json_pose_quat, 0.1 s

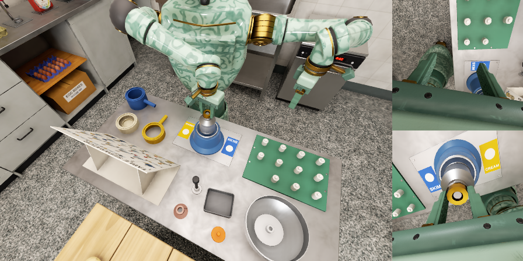R 430 65 203, -1 1 -100, -39 -92 0, 35. L 380 381 282, 0 0 -100, 87 -50 0, 73. Base. Camera 897 128 758, -55 -14 -82, -19 98 -4
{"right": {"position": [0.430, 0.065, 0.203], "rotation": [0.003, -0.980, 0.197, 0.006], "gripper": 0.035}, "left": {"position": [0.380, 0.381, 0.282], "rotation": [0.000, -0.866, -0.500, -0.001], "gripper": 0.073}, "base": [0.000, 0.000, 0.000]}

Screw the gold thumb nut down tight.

{"right": {"position": [0.431, 0.064, 0.203], "rotation": [0.000, -0.969, 0.246, 0.004], "gripper": 0.000}, "left": {"position": [0.381, 0.381, 0.282], "rotation": [0.001, -0.866, -0.500, -0.002]}}
